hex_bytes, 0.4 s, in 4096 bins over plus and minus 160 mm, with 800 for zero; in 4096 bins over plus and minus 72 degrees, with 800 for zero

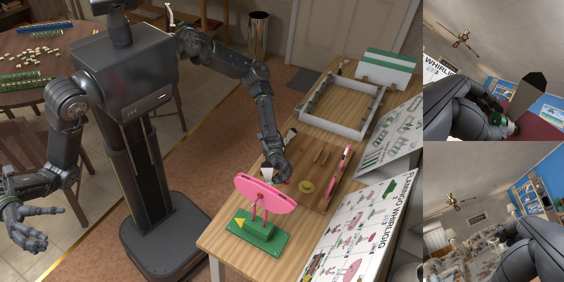R -375 597 365, 97 24 -1, 8 -35 -93, 81, tips 13 -10 103, 18 89 104, 3 90 105, -11 90 102, -24 88 86. L 152 760 604, -56 0 -83, -74 45 50, 16, tips 13 -25 105, 20 -52 105, 5 -55 105, -8 -34 53, -17 -33 48. Base. Camera 981, -3 70 71, 100 4 0

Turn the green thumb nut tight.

800800800800800800000800800800800800800800800800800800800800800800807809806803803935FC67F87DF7F480080080080180D8008018027E27F97FF7E2800800800
